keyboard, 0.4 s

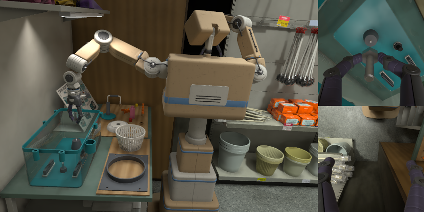R 372 236 1573, 0 100 0, -100 0 -4, 126, tips 0 -74 146, 0 74 147. L -401 541 1089, 0 100 1, 81 0 -58, 21, tips 0 18 145, 0 -20 146. Base. Camera 711, 3 37 93, 100 -7 0

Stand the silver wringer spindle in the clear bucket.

L> d1 f69 s2 q6 x15
